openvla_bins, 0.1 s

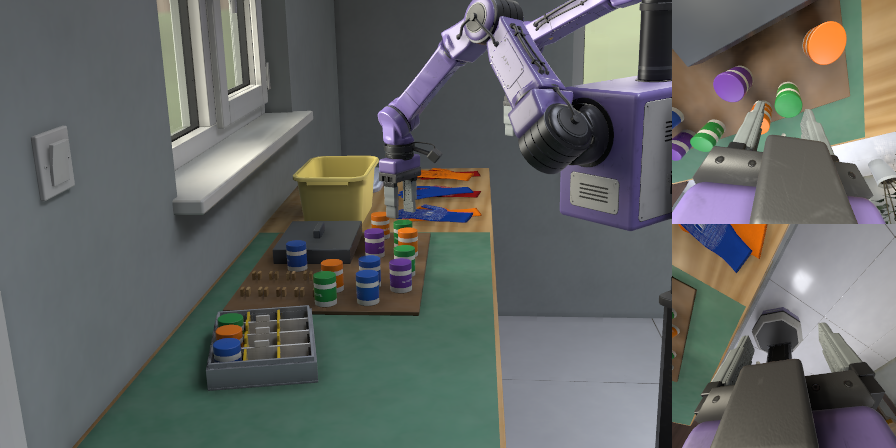R 466 -236 2048, 5 96 28, 83 -20 53, 94. L 149 -33 1907, 5 96 27, 67 -23 71, 54. Base. Camera 604, -5 -96 -28

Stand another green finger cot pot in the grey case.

128 128 128 128 128 128 255 128 128 128 128 128 128 146 128 128 128
